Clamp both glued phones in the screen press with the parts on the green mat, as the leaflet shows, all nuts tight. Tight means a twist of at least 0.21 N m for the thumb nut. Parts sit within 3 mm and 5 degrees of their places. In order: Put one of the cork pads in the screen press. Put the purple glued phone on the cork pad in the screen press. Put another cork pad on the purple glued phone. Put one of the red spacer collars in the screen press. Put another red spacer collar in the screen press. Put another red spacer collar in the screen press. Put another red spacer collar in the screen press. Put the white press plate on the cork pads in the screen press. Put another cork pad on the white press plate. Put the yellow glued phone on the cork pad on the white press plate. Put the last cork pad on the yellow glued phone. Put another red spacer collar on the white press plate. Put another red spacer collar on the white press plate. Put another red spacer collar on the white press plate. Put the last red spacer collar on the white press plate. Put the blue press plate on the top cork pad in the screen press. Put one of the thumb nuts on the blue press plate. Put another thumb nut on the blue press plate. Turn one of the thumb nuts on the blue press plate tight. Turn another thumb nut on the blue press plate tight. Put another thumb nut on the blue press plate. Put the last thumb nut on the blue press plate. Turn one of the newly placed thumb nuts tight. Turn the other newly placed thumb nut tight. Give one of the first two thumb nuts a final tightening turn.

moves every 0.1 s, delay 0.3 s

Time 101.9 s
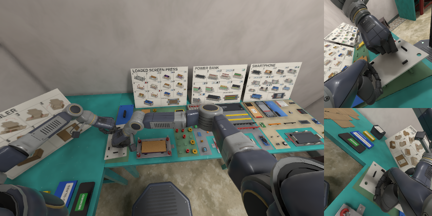C549 R450648308500600500401500484000t518539605i519554607m507545563r490541557l478541551e553590314 L428649328500600500401500484000t518463606i519448607m507456563r490458556l478458551e382582256

R524498505500481500500e511500500 L513497489500481500500
R525499505500481500500 L515499488500481500500e496493483
R524500506500481500500 L516499487500481501500
R524500506500481500500 L517499487500481501500
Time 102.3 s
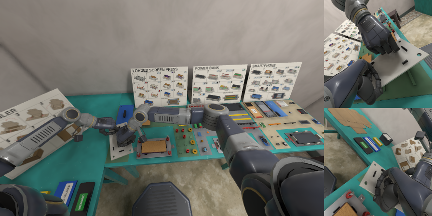C549 R458645310500600500408500462000t518539605i521553608m507545563r490543556l478541551e557589315 L432645324500600499408500462000t518463606i519448607m507455562r490457556l478458551e380580248

R524500506500481500500 L518499486500481500500
R524499506501480500500 L520499485500480500500
R525500505501480500500 L522500485500481500500
R525500506500481500500 L524499485500481500500
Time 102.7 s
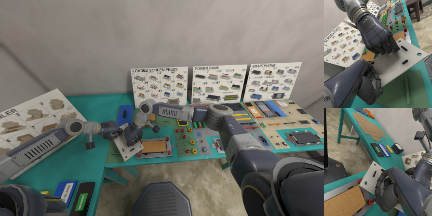C549 R469645313500600499422499437000t518539605i521553608m507545563r490543556l478541551e561589314 L439646319500600499423499437000t518463606i519448607m507455562r490457556l478458551e378577241

R524499506500481499500e500493503 L525499485500481500500
R524499506501481500500e499490505 L526499486500480500500t500493497i502508496
R524499506501481500500 L528499487500480500500
R524499506500481499500 L529499487500481501500
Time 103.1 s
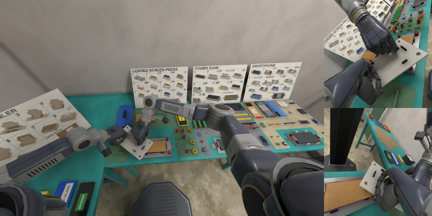C549 R479645316499600499445499417000t518539605i521553607m507545563r490543556l478541551e562589314 L449645313500600500444500417000t518463606i519448607m507455562r490457556l478458551e378579238

R524500506500481499500 L531499487500481501500
R523500506500481500500 L532499488500481500500
R523499506500481500500 L533499489500481500500
R523499505501482500500 L533499489500482501500
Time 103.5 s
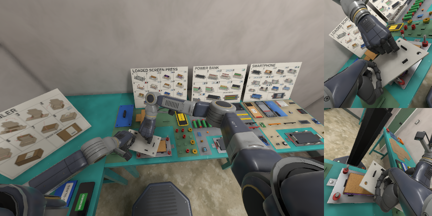C549 R489645318500600500471500404000t518539606i521553607m507545563r490543556l478541551e562586316 L461645307500600500471500404000t519464607i523448609m507455562r490457556l478458551e387600236

R519501504501484500500e501493502 L529500490500485501500i498508494
R514502503500488500500 L522502492500489501500
R509503502500493499500i500492496 L513504495500494500500
R504504501 L505506498500497500500
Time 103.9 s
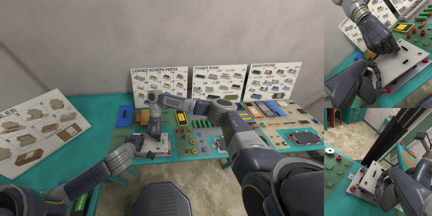C549 R499645321500600500499500400000t518538606i521553607m507545563r490543556l478541551e563584316 L475645303500600500500500400000t519464607i523448609m507455562r490457556l478458551e405619243

R501504500 L500505499
L499502499
Rt502507497i499492495
hold
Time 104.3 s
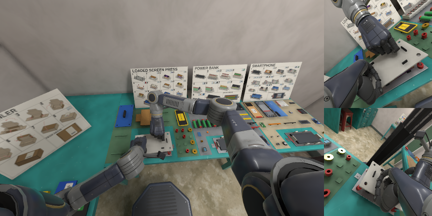C549 R502646322500600500508500400000t518538606i522553608m507545563r490543556l478541551e562583317 L480647301500600500509500400000t518463606i519448608m507455562r490457556l478458551e416625244

R501499499
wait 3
R501500499500501500500 L498501500499502500500
R501502499500503500500 L497503501499504500500
R501503499500505500500 L496504502499504500500
